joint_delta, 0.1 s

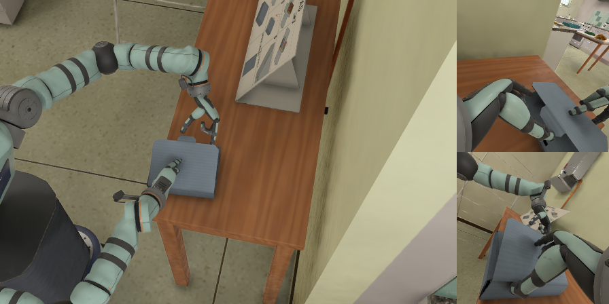R joints 102 26 -79 86 83 -23 31, 520 214 857, -6 48 -87, 39 82 42, 57, tips 14 -6 102, 13 89 104, 6 37 62. L joints 43 69 -2 86 133 -93 58, 569 333 890, -26 -74 -61, -95 11 28, 51, tips 13 4 104, 13 -83 106, 5 -36 62. Torso joints 116. Base. Camera 820 -365 2205, -11 45 -89, 97 24 1

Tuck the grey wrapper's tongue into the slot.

R500499500500500500501499t500501500i500500500m500500500 L496483507499507510488499t500500500i500500499m500500499 B500500500
